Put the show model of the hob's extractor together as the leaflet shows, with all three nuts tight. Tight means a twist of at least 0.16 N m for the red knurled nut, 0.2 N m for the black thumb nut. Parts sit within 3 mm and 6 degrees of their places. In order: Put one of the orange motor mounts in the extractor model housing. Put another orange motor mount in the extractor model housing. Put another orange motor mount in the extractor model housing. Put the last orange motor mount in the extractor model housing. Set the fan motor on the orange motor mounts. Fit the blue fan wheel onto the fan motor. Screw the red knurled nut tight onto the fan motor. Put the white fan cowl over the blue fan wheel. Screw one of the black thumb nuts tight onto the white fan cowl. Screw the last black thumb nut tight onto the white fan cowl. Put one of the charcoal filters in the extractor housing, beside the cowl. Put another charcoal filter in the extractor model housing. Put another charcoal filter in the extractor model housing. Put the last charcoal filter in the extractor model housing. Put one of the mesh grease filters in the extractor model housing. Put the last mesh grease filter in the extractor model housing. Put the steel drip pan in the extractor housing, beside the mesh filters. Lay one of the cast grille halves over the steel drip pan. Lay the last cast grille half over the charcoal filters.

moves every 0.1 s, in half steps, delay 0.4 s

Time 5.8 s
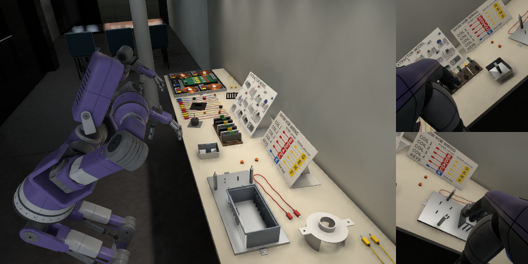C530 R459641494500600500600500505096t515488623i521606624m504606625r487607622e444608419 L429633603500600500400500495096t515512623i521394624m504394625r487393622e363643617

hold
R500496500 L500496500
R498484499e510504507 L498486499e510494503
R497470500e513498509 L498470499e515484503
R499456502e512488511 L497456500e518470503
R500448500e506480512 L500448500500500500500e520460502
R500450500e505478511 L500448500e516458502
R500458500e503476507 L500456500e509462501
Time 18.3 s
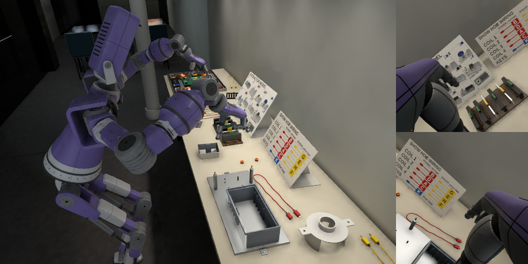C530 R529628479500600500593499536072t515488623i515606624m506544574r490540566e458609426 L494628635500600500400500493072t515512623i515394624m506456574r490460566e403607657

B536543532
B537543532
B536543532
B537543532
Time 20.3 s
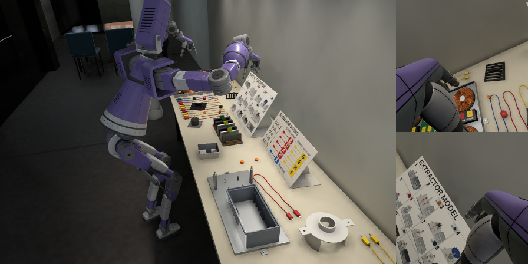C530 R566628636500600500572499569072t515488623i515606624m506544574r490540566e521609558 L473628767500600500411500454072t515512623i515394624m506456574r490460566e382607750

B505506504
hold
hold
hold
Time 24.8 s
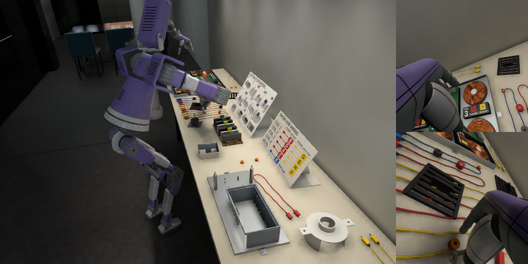C530 R498713703500600499530500596019t515524624i515570625m506544574r490540566e523650612 L469628778500600500413500451072t515512623i515394624m506456574r490460566e378608757

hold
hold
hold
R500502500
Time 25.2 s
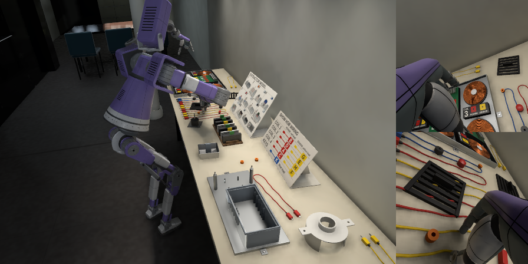C530 R498714703500600500530500596019t515524624i515570625m506544574r490540566e522651612 L469628778500600500413500451072t515512623i515394624m506456574r490460566e378608757

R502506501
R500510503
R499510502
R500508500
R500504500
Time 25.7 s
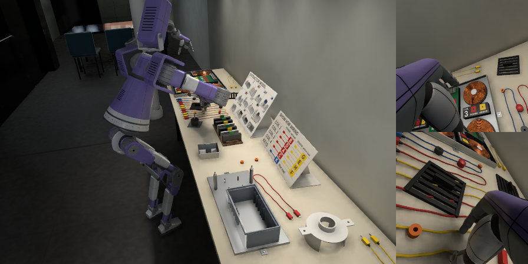C530 R498714703500600500530500596019t515524624i515570625m506544574r490540566e522651612 L469628778500600500413500451072t515512623i515394624m506456574r490460566e378608757

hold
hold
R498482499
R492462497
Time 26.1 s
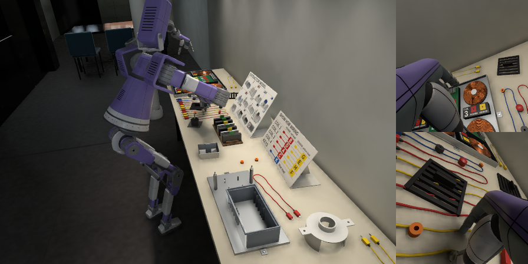C530 R498716703500600500530500596019t515524624i515570625m506544574r490540566e521652612 L469628778500600500413500451072t515512623i515394624m506456574r490460566e378608757

R473444490
R448438480499502502500e507484505
R430446475e503492510
R425460474e497502515
R447490482
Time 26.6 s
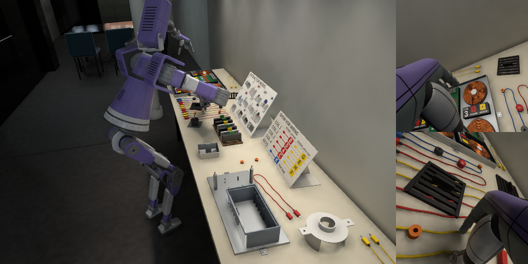C530 R498713703500600500530500596019t515524624i515570625m506544574r490540566e522651612 L469628778500600500413500451072t515512623i515394624m506456574r490460566e378608757

R474514491500500500500
R492520497
hold
R500502500
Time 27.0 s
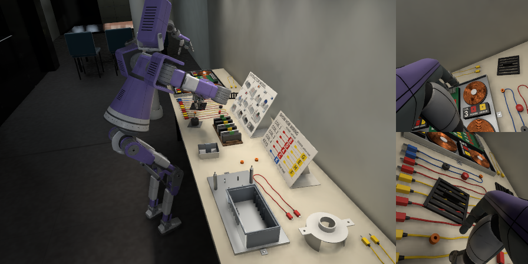C530 R485702698500600500530501595019t515524624i515570625m506544574r490540566e522649613 L469628778500600500413500451072t515512623i515394624m506456574r490460566e378607757

hold
R500502500
R499510509
R496520519
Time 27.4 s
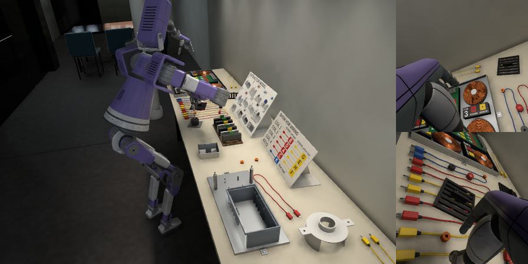C530 R482704697500600500530500595019t515524624i515570625m506544574r490540566e521652614 L469628778500600500413500451072t515512623i515394624m506456574r490460566e378607757

R494530525
R495534528
R496536519
R497532510
R499528504
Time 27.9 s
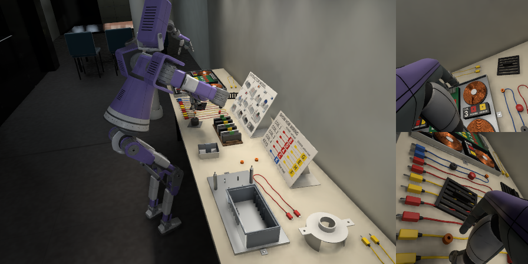C530 R481708700500600499530501595019t515524624i515570625m506544574r490540566e520654616 L469628778500600500413500451072t515512623i515394624m506456574r490460566e378607757

R499524502
R500516500e500502500
hold
hold
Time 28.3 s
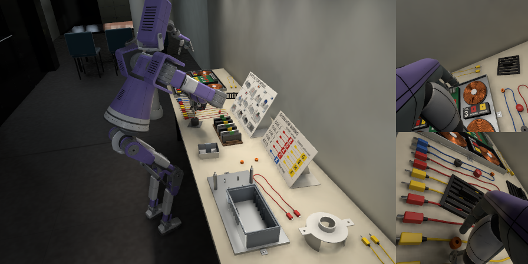C530 R481714703500600499530501595019t515524624i515570625m506544574r490540566e517656618 L469628778500600500413500451072t515512623i515394624m506456574r490460566e378607757

R501502498500500500500
Rt500503500i500499500 Lt500497501i500502501
Rt500505500i500496500 Lt500492502i500508502
Lt500489501i500512501
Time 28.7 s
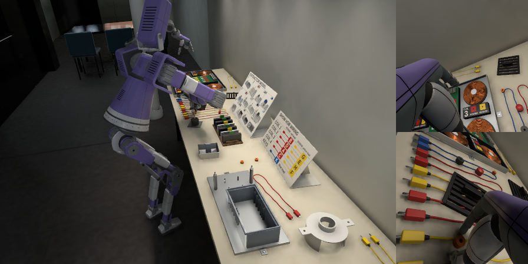C530 R480716703500600500530500595019t515523624i515570625m506544574r490540566e517657618 L469628778500600500413500451072t515512623i515394624m506456574r490460566e378607757

Rt500505500i500496500 Lt500488500i500511500
Rt500505500i500496500 Lt500490500i500507499
Rt500505500i500496500 Lt500489500i500508500
Rt500506499i500496500 Lt500488500i500512500
Rt500506499i500496500 Lt500489500i500511500
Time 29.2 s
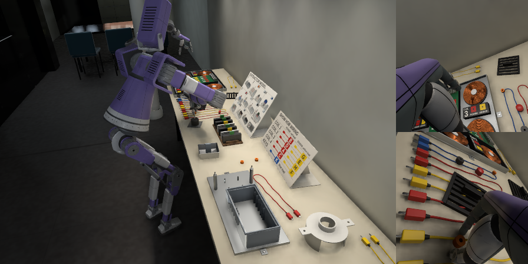C530 R480716703500600500530500595014t515526625i515567625m506544574r490540566e517657618 L469628778500600500413500451056t515502625i515406626m506456574r490460566e378607757

Rt500506499i500496500 Lt500490500i500511500
Rt500502499i500498499 Lt500491500i500505500
Rt500508498i501492498m500500498r500500498 Lt500493500i500506500
Rt501514495i502486495m500500497r500500497 Lt500498500
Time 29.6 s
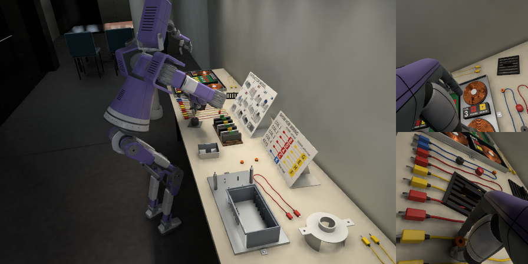C530 R480716703500600500530500595007t515531624i515562625m506544574r490540566e517657618 L469628778500600500413500451036t515488625i515419626m506456574r490460566e378607757

Rt502516495i503484495m500500497r500500497 Lt500500499i500503499
Rt502516495i503484494m500500497r500500497 Lt500493498i500509498m500500499r500500498
R500500500m500500497r500500497 L502502501t500497500i500503500m499500500r500500499
R501484498m500500497r500500497 L512518501t500493499i500507499m500500498r500500498
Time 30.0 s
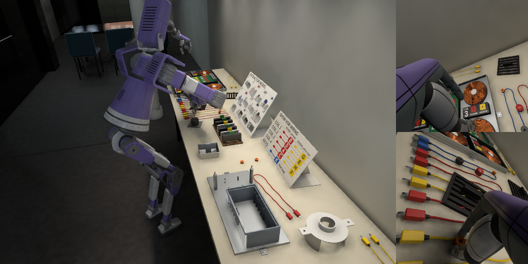C530 R481716703500600500530500595005t515533624i515561625m506544573r490540565e517657618 L469628778500600500413500451022t515478625i515427626m506456574r490460566e378607757

R509464494m500500497r500501497 L523536502500498500500t500503501i500496501m500500501r500500501
R529444484500504500500 L539562503500496500500
R550434472500508500500m500500497r500501497 L551580504500494500500
R563428464500510500500e536446452 L558592504500494500500
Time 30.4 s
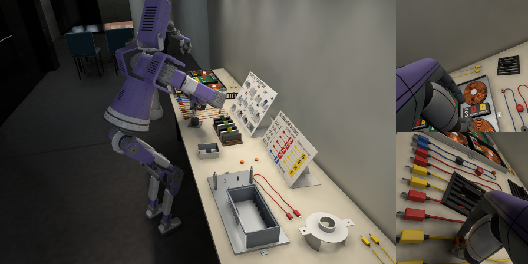C530 R481715703500600500530500595003t515534624i516560625m506544569r490540560e517657618 L469629778500600500413500451014t515474624i516434625m506456573r490460565e379608757

R568424460500510500500m500500497r500501498 L561596504501494498500
R567422461500510500500 L563596505501494498500i499500500
R565422463500510500500 L561596507500494500500e553532501
R565420463498510499500 L561596507500494500500e557530499
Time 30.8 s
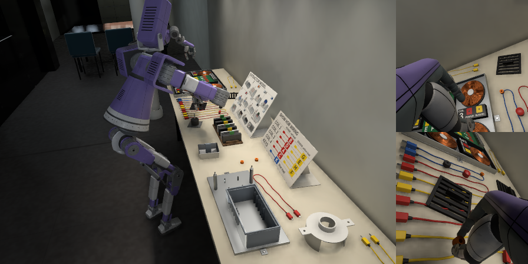C530 R489702698500600500535500594004t515534624i516560625m507544565r490541557e523649611 L479644779499600499414499448019t515477624i516430626m506456574r490460566e385612759

R567420461497510500500 L561598507501494498500e560534496
R565422460499508502500 L561598507501494498500e562540492
R568422460500510500500 L563596505501494498500e565542487
R568424460500510500500 L563598505503494500500e570544481
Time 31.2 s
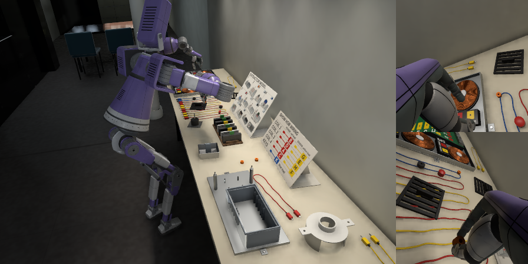C530 R501688691500600501540499592003t515534624i516560625m507544563r490542556e527641603 L490661780499600499416499445019t515477624i515430626m506456575r490460566e393617759

R569422461500510500500 L561596507503494500500e572544475
R569426461500510500500 L553594505501494498500e566544473
R571426459500510500500 L544590504501494498500e560542471
R570426457500510500500 L527572504
